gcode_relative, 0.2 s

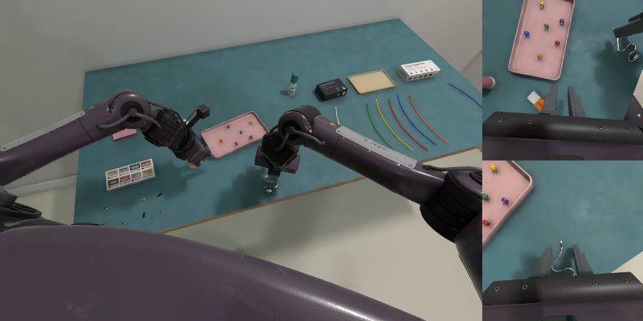R 498 37 836, 34 1 -94, 5 -100 0, 34. L 455 235 875, 36 -26 -90, -60 -80 -1, 17. Camera 120 23 1475, 49 16 -86, 31 -95 0

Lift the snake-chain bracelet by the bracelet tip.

T1 G91 G1 X0.1 Y0.0 Z0.0 A0.1 B0.3 C-0.3 S33.9
